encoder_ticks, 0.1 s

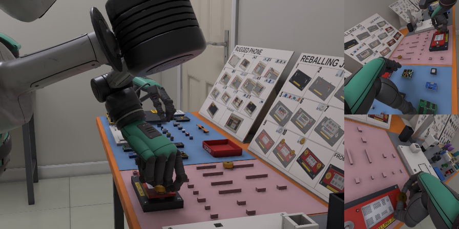R joints 132 15 -108 120 86 -102 152, 434 -30 30, 1 0 -100, 62 -79 0, 10, tips 18 29 106, 17 64 108, 6 45 62, -10 43 56, -22 42 51. L joints 114 97 -92 111 132 -60 -44, 478 321 89, 0 -30 -96, -63 75 -23, 96, tips 15 12 123, 21 -106 124, 4 -106 125, -13 -107 122, -28 -104 102. Torso joints 100. Base. Camera 276 -734 335, 24 95 -21, 97 -25 0
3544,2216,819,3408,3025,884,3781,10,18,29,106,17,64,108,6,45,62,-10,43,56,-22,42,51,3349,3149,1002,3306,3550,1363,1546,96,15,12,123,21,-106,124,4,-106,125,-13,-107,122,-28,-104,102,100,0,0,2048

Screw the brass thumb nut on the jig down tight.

3565,2213,808,3413,3034,901,3776,9,18,29,106,17,64,108,6,45,62,-10,42,56,-22,42,51,3350,3151,1004,3308,3550,1361,1547,96,15,12,123,21,-106,124,4,-106,125,-13,-107,122,-28,-104,102,99,0,0,2048
